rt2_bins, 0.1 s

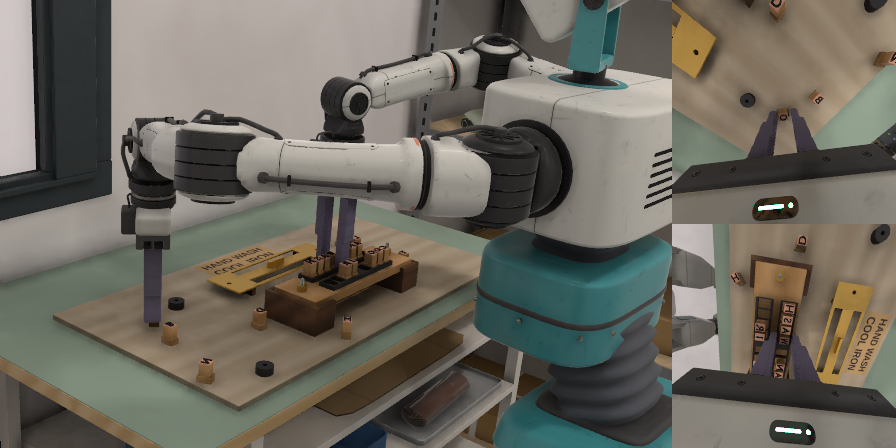R 437 47 86, 0 0 -100, 100 8 0, 27. L 540 329 35, -1 0 -100, -79 62 0, 27. Base. Camera -451 1110 615, 61 -73 -32, -75 -66 8

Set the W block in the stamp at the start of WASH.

0 128 128 128 128 128 128 201 128 128 128 128 128 128 239 128 128 128
